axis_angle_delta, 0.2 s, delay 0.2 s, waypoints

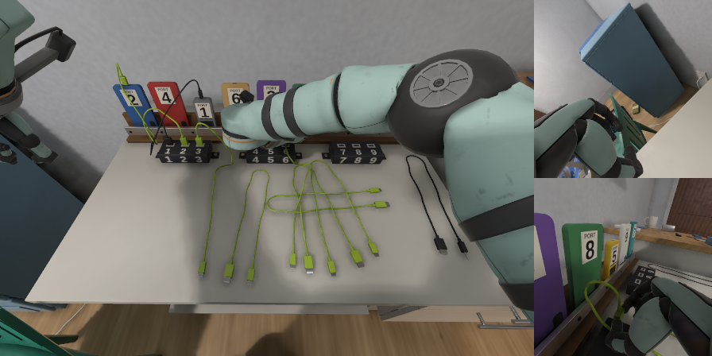R 681 -60 56, 60 -4 -80, -1 -100 5, 6, tips 16 26 91, 15 50 91, 5 38 53. L 445 325 213, 0 -1 -100, 0 -100 1, 15, tips 14 -20 90, 14 -59 92, 5 -37 62. Base. Head 0 33. Camera 240 1 433, 63 0 -77, 0 -100 0

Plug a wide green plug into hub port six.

right position: 0.0 0.0 -0.2; rotation: -0.03 0.99 -0.14 2.1; gripper: 0.0; thumb: 0.0 0.5 -0.2; index: 0.1 -0.5 -0.2; middle: 0.0 0.0 0.0
left position: 0.1 -0.1 0.0; rotation: 0.27 -0.96 0.04 0.2; thumb: 0.0 0.0 0.0; index: 0.1 -0.1 0.0; middle: 0.0 0.0 -0.1
base: 0.0 -0.1 0.0
